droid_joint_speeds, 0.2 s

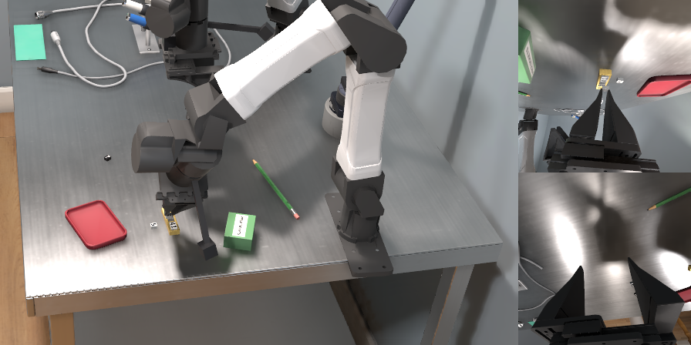R joints 50 29 73 80 89 47, 269 1 102, -3 0 -100, -5 100 0, 75. L joints -7 4 124 44 53 -88, 370 267 32, 19 -59 -79, 98 15 13, 9. Camera 492 1324 939, -19 -77 -61, -98 17 9

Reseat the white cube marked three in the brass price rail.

[0.00, 0.00, 0.00, 0.00, 0.00, 0.00, 0.00, -0.06, 0.00, 0.00, 0.01, 0.00, 0.00, 1.00]
